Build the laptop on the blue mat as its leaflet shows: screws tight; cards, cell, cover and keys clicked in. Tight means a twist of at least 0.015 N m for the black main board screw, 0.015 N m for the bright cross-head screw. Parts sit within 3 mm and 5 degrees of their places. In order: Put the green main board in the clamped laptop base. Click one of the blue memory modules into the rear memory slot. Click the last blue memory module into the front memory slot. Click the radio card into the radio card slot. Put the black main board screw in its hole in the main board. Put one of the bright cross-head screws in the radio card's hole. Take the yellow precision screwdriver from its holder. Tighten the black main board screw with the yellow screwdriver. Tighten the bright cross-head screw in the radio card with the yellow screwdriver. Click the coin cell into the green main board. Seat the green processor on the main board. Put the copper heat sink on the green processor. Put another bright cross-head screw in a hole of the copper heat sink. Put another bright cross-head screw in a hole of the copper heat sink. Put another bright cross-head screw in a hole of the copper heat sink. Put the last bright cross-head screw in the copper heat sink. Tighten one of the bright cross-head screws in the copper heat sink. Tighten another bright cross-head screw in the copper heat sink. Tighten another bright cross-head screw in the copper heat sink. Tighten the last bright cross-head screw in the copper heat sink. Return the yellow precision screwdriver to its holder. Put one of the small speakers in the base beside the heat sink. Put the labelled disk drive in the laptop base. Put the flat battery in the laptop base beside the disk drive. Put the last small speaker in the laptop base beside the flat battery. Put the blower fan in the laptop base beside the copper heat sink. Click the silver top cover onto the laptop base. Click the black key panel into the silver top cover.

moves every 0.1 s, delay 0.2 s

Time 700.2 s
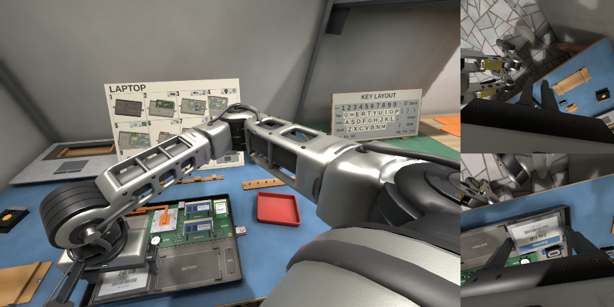C539 R448601280489599499402489485103e506546332 L405559234500600500425500566016e390520165 E461539

R499483500
R500484500
R500489500
hold
hold
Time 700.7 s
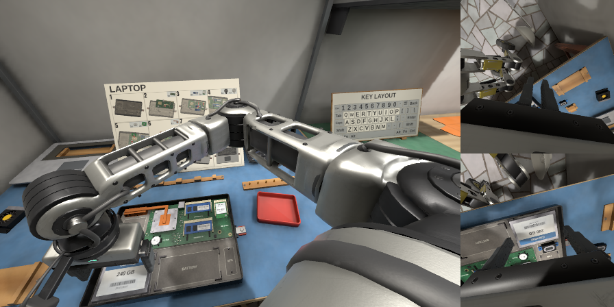C539 R446596280488599498402488485103e505543332 L405559234500600500425500566016e390520165 E461539

hold
R511500509500504500461
R523500518500508500500
R533500527499512500500
R540501532499514499500
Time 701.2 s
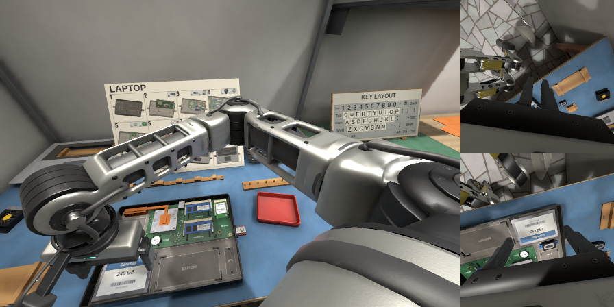C539 R447594281488599498402488485102e506542333 L405559234500600500425500566016e390520165 E461539

R543501535499515498500
R544501535499515498500
R544501535499515498500
R544501535499515498500
R544500535499516499500
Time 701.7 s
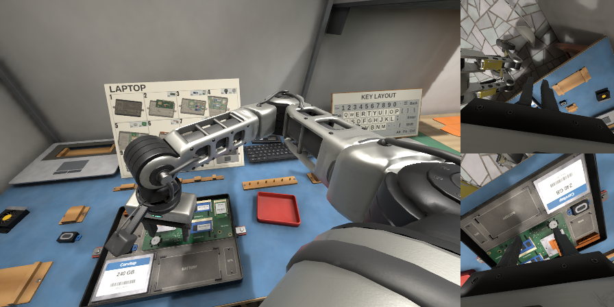C539 R467594297489599499401489510064e534542341 L405559234500600500425500566016e390520165 E461539

R544500535499516499500
R544501536499515498500
R544501536499515498500
R544500535500515498500
R544500535500515498500
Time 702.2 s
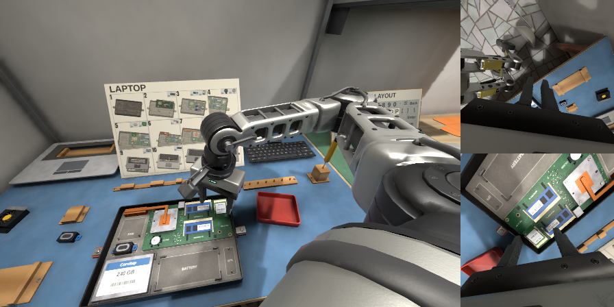C539 R493595318491600500409492541064e568539338 L405559234500600500425500566016e390520165 E461539

R544501535499515498500
R543501535499516499500
R543500535499516499500
R544500536499515498500
R544501536499515498500
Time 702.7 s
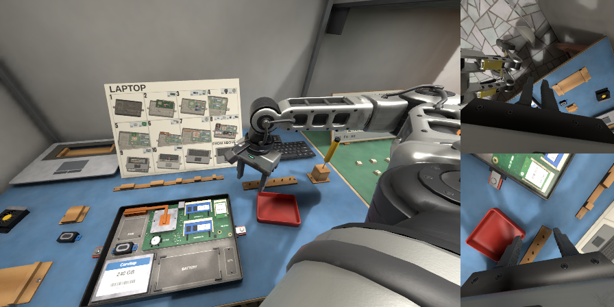C539 R517595337494600500424495565064e591535324 L405559234500600500425500566016e390520165 E461539

R544501535500515499500
R543501535500515499500
R541500537499516498500
R532500543499517498500
R520500549500518499500
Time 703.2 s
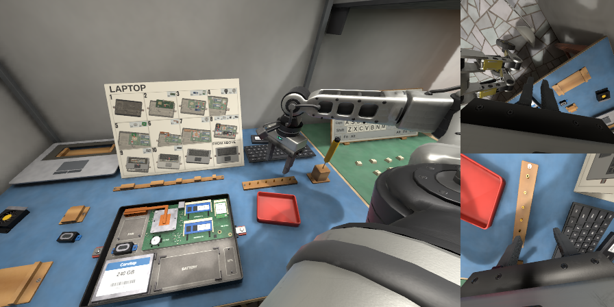C539 R541595356496600500446498584064e601531314 L405559234500600500425500566016e390520165 E461539

R503500553500517499500
R489499554500516498500e465510535
R481499554501516498500e457506538
R480498553501515498500e452506533
R482498548501514498500e449506531
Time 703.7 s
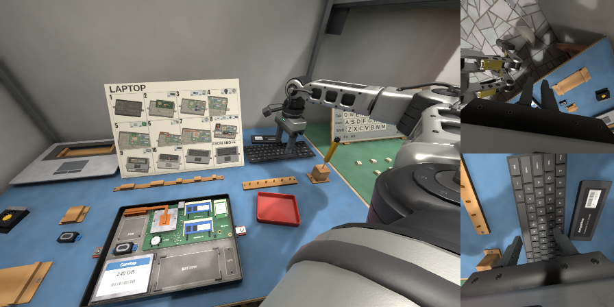C539 R549595383498600499475501597064e591535324 L405559234500600500425500566016e390520165 E461539

R484501540501511499500
R489504526501507499500
R493508513501504499500
R497508505
hold
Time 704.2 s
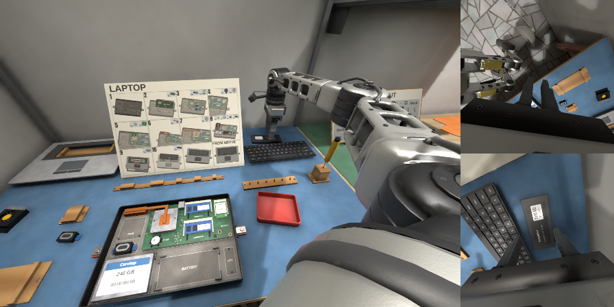C539 R541595405500600499498501600064e567537338 L405559234500600500425500566016e390520165 E461539

R499500500
hold
hold
hold
R499508500
